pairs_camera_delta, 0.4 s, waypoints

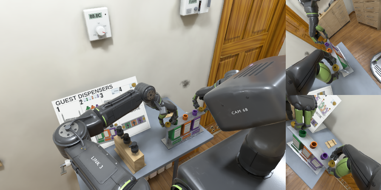R 293 64 881, 4 82 57, -69 -39 61, 30, tips 16 24 125, 24 70 125, 6 69 125, -10 40 66, -21 39 60. L 112 126 804, 3 82 58, -88 29 -36, 31, tips 16 -24 124, 23 -70 126, 6 -69 125, -10 -40 66, -22 -39 60. Base. Camera 1625, -4 -82 -58

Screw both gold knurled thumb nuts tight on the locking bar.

R: position x=+1 y=-1 z=+1 rotation rx=-1.2 ry=-32.4 rz=-22.2 grip=-1 thumb thumb_x=+0 thumb_y=+0 thumb_z=+0 index index_x=+0 index_y=+0 index_z=+0 ring ring_x=+0 ring_y=+0 ring_z=+0 little little_x=+0 little_y=+0 little_z=+0 | L: position x=+0 y=+1 z=+0 rotation rx=-1.7 ry=-30.7 rz=-21.5 thumb thumb_x=+0 thumb_y=+0 thumb_z=+0 index index_x=+0 index_y=+0 index_z=+0 middle middle_x=+0 middle_y=+0 middle_z=+0 ring ring_x=+0 ring_y=+0 ring_z=-1 little little_x=+0 little_y=+0 little_z=+0 | base forward=+0 left=+0 turn_left=+0.0
